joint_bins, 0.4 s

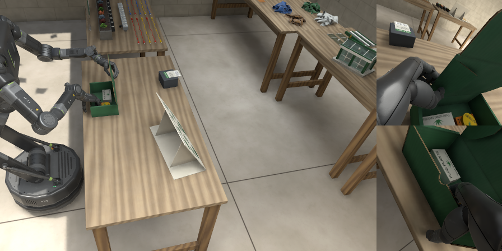R joints 38 33 -70 105 25 -61 40, 413 -58 19, -4 -2 -100, 87 50 -4, 68, tips 15 7 124, 22 90 126, 4 90 125, -13 88 122, -27 89 109. L joints 30 23 -25 78 78 -44 21, 573 81 147, -1 -88 -47, -100 2 -1, 2, tips 14 -44 120, 20 -59 123, 4 -62 123, -12 -63 122, -28 -64 109. Torso joints 376. Base. Camera 454 -1592 1324, 28 66 -70, 95 -30 9

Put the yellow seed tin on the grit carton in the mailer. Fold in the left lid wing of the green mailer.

128 128 128 129 128 128 128 177 128 128 128 128 125 128 128 127 129 128 128 128 128 128 128 128 126 127 128 123 131 133 0 127 132 130 128 125 129 128 128 128 128 128 128 128 129 128 128 128 128 128
